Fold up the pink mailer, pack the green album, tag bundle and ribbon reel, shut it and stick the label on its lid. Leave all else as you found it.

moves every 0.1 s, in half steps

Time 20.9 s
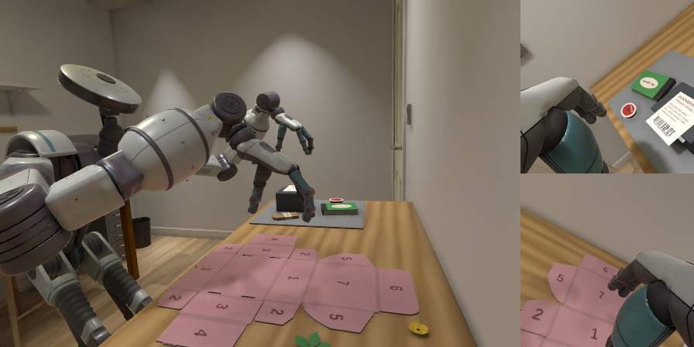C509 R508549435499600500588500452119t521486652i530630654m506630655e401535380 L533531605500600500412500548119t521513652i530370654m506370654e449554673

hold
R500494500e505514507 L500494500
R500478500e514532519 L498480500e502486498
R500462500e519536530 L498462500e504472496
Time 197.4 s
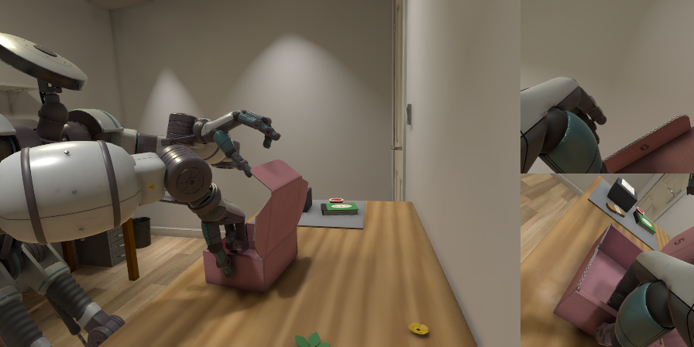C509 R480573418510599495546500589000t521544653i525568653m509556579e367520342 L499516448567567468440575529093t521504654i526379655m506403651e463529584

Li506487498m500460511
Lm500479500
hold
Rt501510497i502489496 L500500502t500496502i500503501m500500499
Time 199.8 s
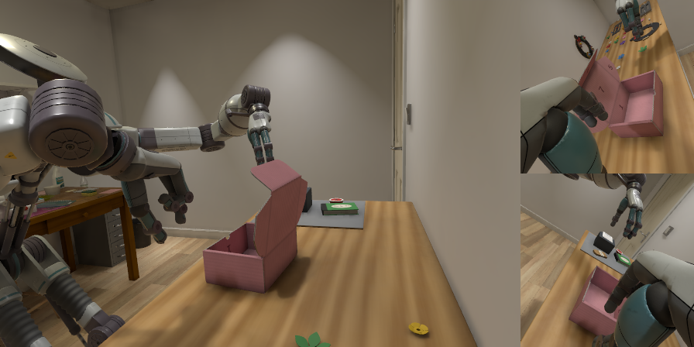C509 R456541394513596523541474587021t521529654i523587655m509554593e336514331 L501529501508599488492513599108t521506653i530378655m506378654e443513626

L518510526514536503500
L520512526514536503500
L531512533514534501500e523494468
L546512543512530501500e521494470
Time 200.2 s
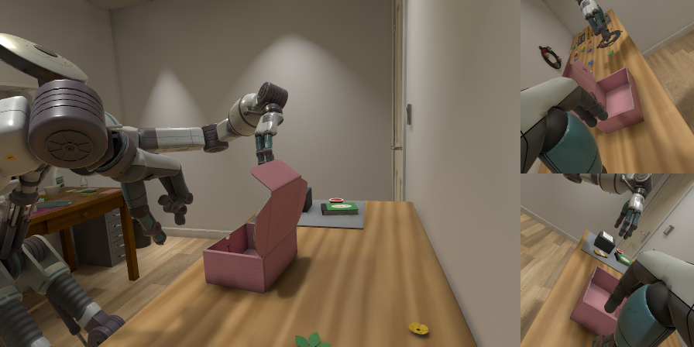C509 R457541394512597523541474587021t521529654i523587655m509555593e336514331 L506532508505600495518504598108t521506653i530378655m506378654e447514620

R498500500 L565512551510518499500e519494474
L583516556e514498479
L591516557504496496500e510498485
L593514557503492494500e510500485
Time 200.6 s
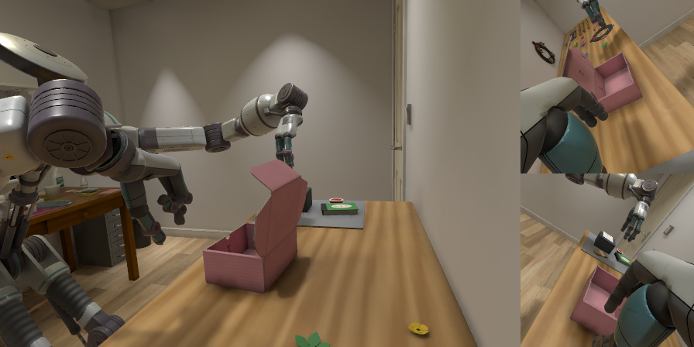C509 R456541394512597523541474587021t521529654i523587655m509555593e335514331 L523535520505600498522501598108t521506653i530378655m506378654e450513615

L593514557501488494500e509496487
L593514555501488494500
L593520555501490494500
L591528553501490494500
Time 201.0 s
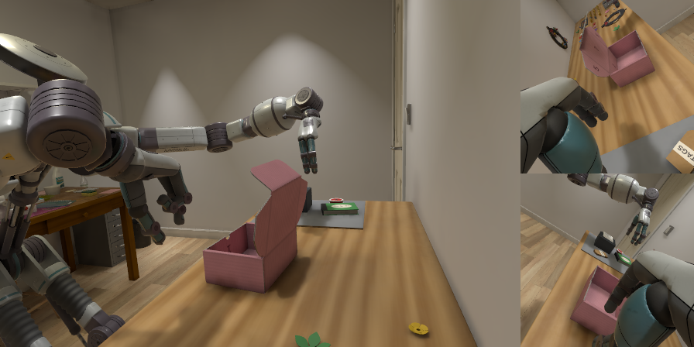C509 R456541394512597523541474587021t521529654i523587655m509555593e335514331 L541538530508600497516501599108t521506653i530378655m506378654e453513611

L587542553
L582556548502496496500
L576568544
L572570541e526502444
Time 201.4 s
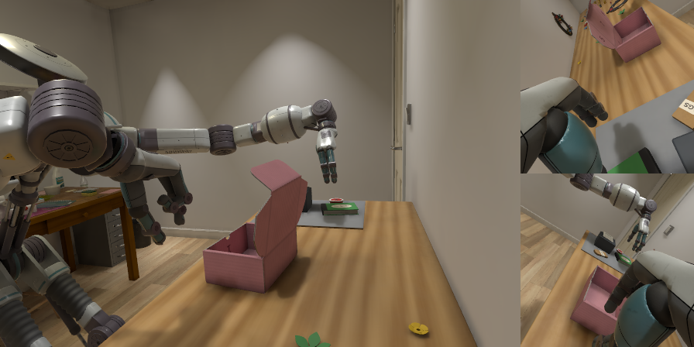C509 R456541394512597523541474587021t521529654i523587655m509555593e335514331 L560551542509600497513502599108t521506653i530378655m506378654e458515601

L551552529
L523522514
hold
L498496502502498498500
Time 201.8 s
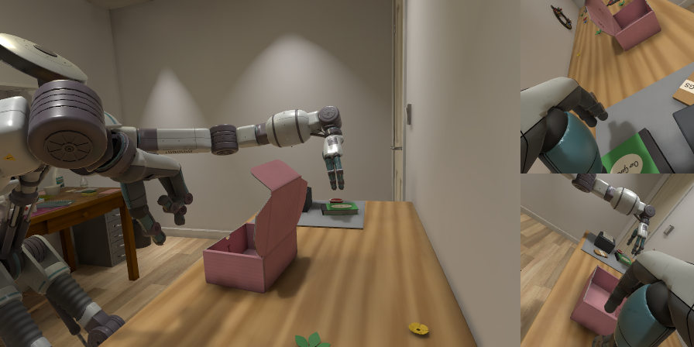C509 R456541394512597523541474587021t521529654i523587655m509555593e335514331 L565555545510599498513501599108t521506653i530378655m506378654e461515595

hold
L500502500
L502528498
L500560498
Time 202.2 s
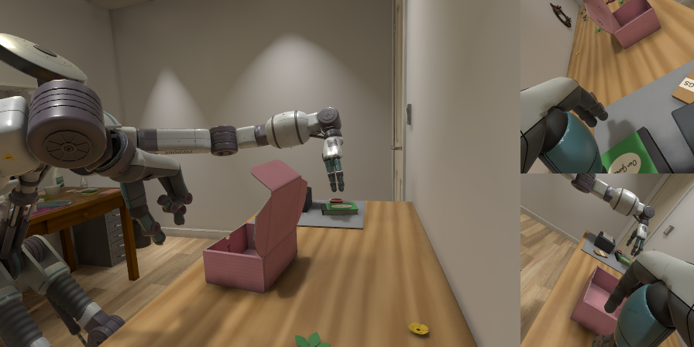C509 R456541394512597523541474587021t521529654i523587655m509555593e335514331 L565559545510599498512500599108t521506653i530378655m506378654e460516596

L500574500
L500568500
L500554500
L500544500
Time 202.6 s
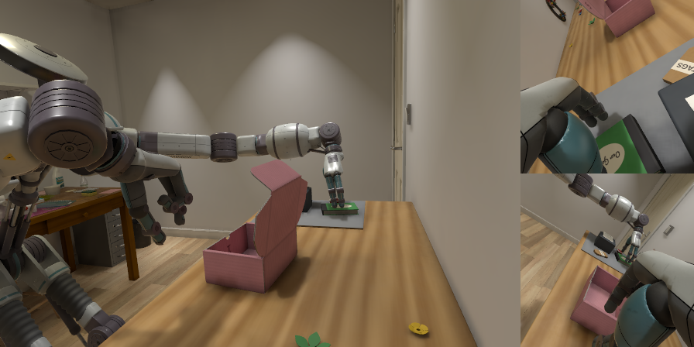C509 R456541394512597523541474587021t521529654i523587655m509555593e335514331 L565573545510599498512500599108t521506653i530378655m506378654e460523596

L500538500
L500538500e498508500
L500528500e496506502
hold
